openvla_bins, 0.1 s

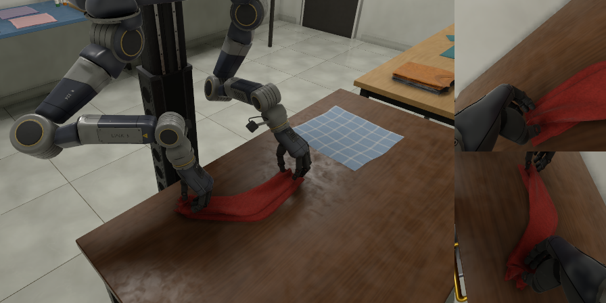R -102 131 960, -36 72 59, 92 36 12, 13, tips 15 32 124, 21 62 126, 4 59 125, -13 63 123, -29 64 110. L 189 61 1049, 1 80 60, -76 -38 52, 32, tips 15 -24 125, 22 -69 127, 4 -72 126, -14 -69 123, -30 -70 111. Base. Camera 835, -1 -81 -59

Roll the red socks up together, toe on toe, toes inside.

127 123 122 127 130 128 77 128 128 128 128 127 127 128 129 128 128 132 128 128 128 128 127 123 123 128 131 130 137 128 128 128 128 128 128 128 128 128 128 127 128 128 127 128 128 128 128
